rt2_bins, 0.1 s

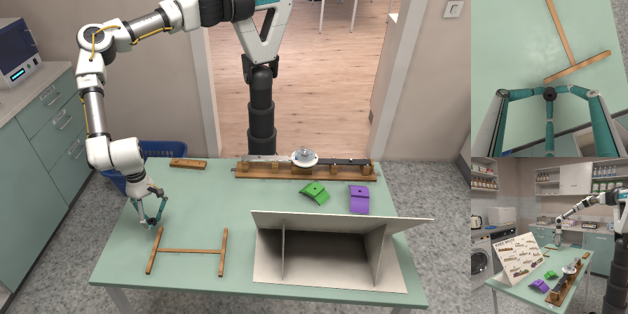R 414 -575 46, 0 0 -100, 19 -98 0, 23, tips 0 -17 198, 17 10 198, -15 10 198. Base. Camera 1171 -495 877, -74 22 -64, 34 94 -7

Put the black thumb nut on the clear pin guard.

0 126 148 135 126 129 144 242 128 128 128 128 128 128 128 128 128 128 128 128
